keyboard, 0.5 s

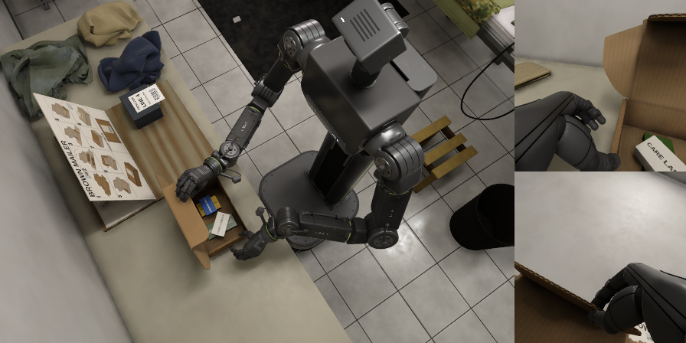R -178 1149 339, -56 40 -72, -36 -91 -22, 3, tips 12 31 104, 16 45 104, 7 48 106, -11 49 104, -23 46 91. L -20 1285 233, -60 76 26, 39 -1 92, 42, tips 13 -12 105, 18 -66 106, 3 -67 105, -11 -67 102, -23 -68 92. Base. Camera 2189, 3 94 35, 100 -3 0

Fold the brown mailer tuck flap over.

R> d22 r33 w20 i6 l10 z14 thumb 0 -9 2 index 2 10 1 middle -2 9 0 ring 0 9 -1 little 0 9 0 L> d13 r25 s24
